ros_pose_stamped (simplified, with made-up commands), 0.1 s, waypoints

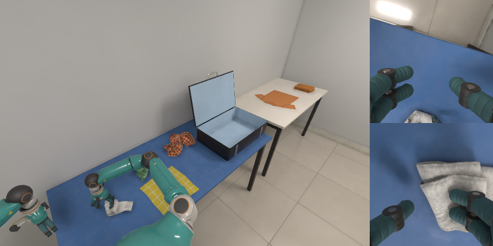R 518 5 44, 1 -1 -100, -46 -89 0, 39, tips 0 -28 145, 12 28 146, -12 28 146. L 462 232 204, 0 0 -100, 97 24 0, 40, tips 0 29 146, 12 -28 146, -12 -28 146. Base. Camera -232 22 1011, 63 -53 -56, -65 -76 -1
right_pose: {position: {x: 0.5181, y: 0.0054, z: 0.0444}, orientation: {x: 0.971, y: -0.238, z: 0.003, w: 0.003}}
right_gripper: {position: 0.0393}
right_thumb: {thumb_x: 0.0000, thumb_y: -0.0284, thumb_z: 0.1452}
right_index: {index_x: 0.0115, index_y: 0.0283, index_z: 0.1464}
right_middle: {middle_x: -0.0115, middle_y: 0.0278, middle_z: 0.1463}
left_pose: {position: {x: 0.4621, y: 0.2319, z: 0.2035}, orientation: {x: 0.618, y: 0.786, z: 0.000, w: 0.003}}
left_gripper: {position: 0.0405}
left_thumb: {thumb_x: 0.0000, thumb_y: 0.0292, thumb_z: 0.1455}
left_index: {index_x: 0.0115, index_y: -0.0284, index_z: 0.1464}
left_middle: {middle_x: -0.0115, middle_y: -0.0283, middle_z: 0.1464}
base: {forward: 0.0000, left: 0.0000, turn_left: 0.000}

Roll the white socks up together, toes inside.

right_pose: {position: {x: 0.5103, y: -0.0025, z: 0.0447}, orientation: {x: 0.977, y: -0.213, z: 0.003, w: 0.003}}
right_gripper: {position: 0.0395}
right_thumb: {thumb_x: 0.0000, thumb_y: -0.0287, thumb_z: 0.1452}
right_index: {index_x: 0.0115, index_y: 0.0283, index_z: 0.1459}
right_middle: {middle_x: -0.0115, middle_y: 0.0288, middle_z: 0.1460}
left_pose: {position: {x: 0.4628, y: 0.2325, z: 0.2033}, orientation: {x: 0.618, y: 0.786, z: 0.000, w: 0.003}}
left_thumb: {thumb_x: 0.0000, thumb_y: 0.0295, thumb_z: 0.1454}
left_index: {index_x: 0.0115, index_y: -0.0296, index_z: 0.1464}
left_middle: {middle_x: -0.0115, middle_y: -0.0287, middle_z: 0.1463}
base: {forward: 0.0001, left: 0.0003, turn_left: 0.000}
